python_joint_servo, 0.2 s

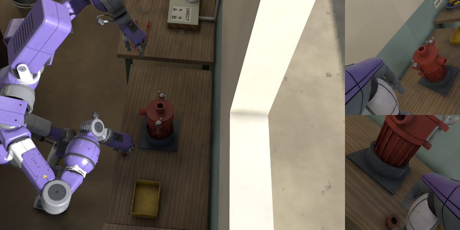R joints 109 53 -90 134 39 -79 79, 462 -116 805, 0 0 -100, 99 12 0, 25, tips 15 19 124, 15 74 125, 6 44 74, -10 40 66. L joints 134 62 -64 116 93 -85 27, 481 185 1063, 0 0 -100, -86 50 0, 24, tips 15 -20 125, 15 -74 126, 7 -43 74, -10 -40 66. Torso joints 306. Base. Camera 660 -949 2404, -1 54 -84, 100 7 4
right.servo_j([1.906, 0.926, -1.567, 2.347, 0.680, -1.380, 1.376])
right.gripper.move(0.025)
right.move_thumb(0.015, 0.019, 0.124)
right.move_index(0.015, 0.074, 0.125)
right.move_middle(0.006, 0.044, 0.074)
right.move_ring(-0.010, 0.040, 0.066)
left.servo_j([2.336, 1.076, -1.120, 2.027, 1.626, -1.490, 0.468])
left.gripper.move(0.024)
left.move_thumb(0.015, -0.020, 0.125)
left.move_index(0.015, -0.074, 0.126)
left.move_middle(0.007, -0.043, 0.074)
left.move_ring(-0.010, -0.040, 0.066)
torso.move(0.306)
base.move(0.000, 0.000, 0.000)

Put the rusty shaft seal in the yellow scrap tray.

right.servo_j([1.868, 0.919, -1.584, 2.326, 0.630, -1.359, 1.382])
right.gripper.move(0.011)
right.move_thumb(0.015, 0.031, 0.124)
right.move_index(0.015, 0.064, 0.125)
right.move_middle(0.006, 0.043, 0.074)
left.move_thumb(0.015, -0.019, 0.125)
left.move_index(0.014, -0.074, 0.126)
left.move_ring(-0.010, -0.041, 0.066)
base.move(0.000, 0.000, 0.001)
